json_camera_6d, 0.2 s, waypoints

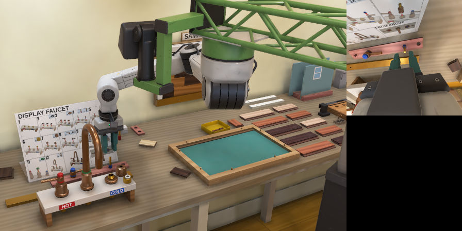R -235 120 1619, -4 91 42, 87 -18 47, 26. Base. Camera 1670, 3 -91 -41
{"arm": {"position": [-0.235, 0.120, 1.619], "rotation": [-0.499, -0.379, 0.780, 0.866, -0.181, 0.466], "gripper": 0.026}, "base": [0.000, 0.000, 0.000]}

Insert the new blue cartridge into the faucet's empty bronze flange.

{"arm": {"position": [-0.235, 0.124, 1.622], "rotation": [-0.503, -0.374, 0.780, 0.864, -0.182, 0.470], "gripper": 0.026}, "base": [0.000, 0.000, 0.000]}
